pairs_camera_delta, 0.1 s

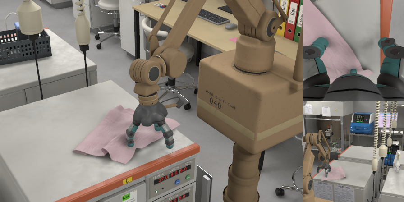R 4 112 1363, 10 91 40, -24 41 -88, 120, tips 0 -70 119, 60 35 120, -61 35 119. Camera 1957, 0 -87 -49

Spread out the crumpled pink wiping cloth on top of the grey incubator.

position x=-17 y=+3 z=-1 rotation rx=+0.5 ry=+6.8 rz=+3.2 grip=-1 thumb thumb_x=+0 thumb_y=+0 thumb_z=+1 index index_x=+0 index_y=+0 index_z=+0 middle middle_x=+1 middle_y=+0 middle_z=+0
